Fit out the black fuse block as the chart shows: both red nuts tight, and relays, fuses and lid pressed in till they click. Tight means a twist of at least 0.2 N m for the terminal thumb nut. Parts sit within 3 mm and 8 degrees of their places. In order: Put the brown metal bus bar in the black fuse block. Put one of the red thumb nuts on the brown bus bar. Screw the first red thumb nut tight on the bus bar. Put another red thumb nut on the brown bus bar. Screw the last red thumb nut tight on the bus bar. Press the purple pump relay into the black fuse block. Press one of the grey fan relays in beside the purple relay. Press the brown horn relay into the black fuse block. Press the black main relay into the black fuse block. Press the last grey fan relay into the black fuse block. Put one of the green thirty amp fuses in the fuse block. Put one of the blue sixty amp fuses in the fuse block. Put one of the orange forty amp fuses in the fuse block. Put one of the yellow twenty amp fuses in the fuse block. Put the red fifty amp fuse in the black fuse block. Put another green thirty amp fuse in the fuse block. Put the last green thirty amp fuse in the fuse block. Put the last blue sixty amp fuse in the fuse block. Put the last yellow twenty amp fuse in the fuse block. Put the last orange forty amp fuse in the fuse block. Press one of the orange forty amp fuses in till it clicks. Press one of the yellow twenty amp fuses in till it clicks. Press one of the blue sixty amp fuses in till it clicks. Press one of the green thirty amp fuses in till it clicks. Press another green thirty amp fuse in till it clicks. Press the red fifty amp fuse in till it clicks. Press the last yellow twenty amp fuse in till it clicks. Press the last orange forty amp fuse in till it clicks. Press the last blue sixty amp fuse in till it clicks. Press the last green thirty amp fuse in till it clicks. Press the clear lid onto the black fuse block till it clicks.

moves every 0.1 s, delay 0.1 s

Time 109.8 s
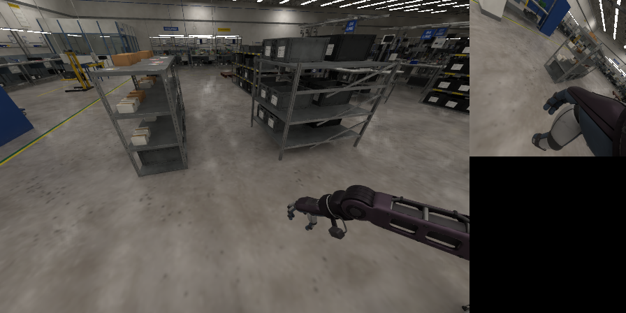C535 R551618325500600500431500572042t513512605i520567605m505567605r492534555l482533550e610558261 E486535

B519500487
B522500485
B525499483
B529499481
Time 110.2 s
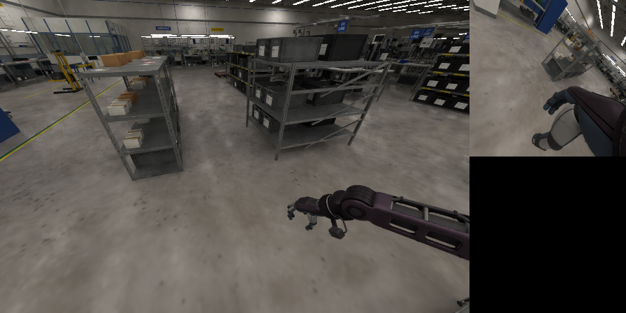C535 R551618325500600500431500572042t513512605i520567605m505567605r492534555l482533550e610558261 E486535

B532499478
B536499476
B539499474
B542499472
